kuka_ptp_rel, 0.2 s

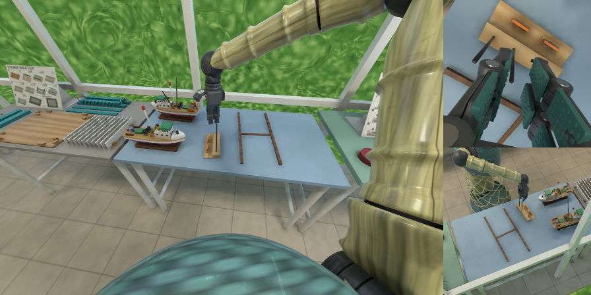R joints 137 23 42 103 -49 -60 -45, 724 -71 1011, 2 3 -100, 99 10 2, 22. Torso joints 557. Base. Camera 130 -14 1408, 70 -12 -71, -16 -99 0

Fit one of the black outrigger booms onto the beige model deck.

PTP_REL {A1 -0.02, A2 0.02, A3 -0.15, A4 0.26, A5 -0.15, A6 0.32, A7 0.12}
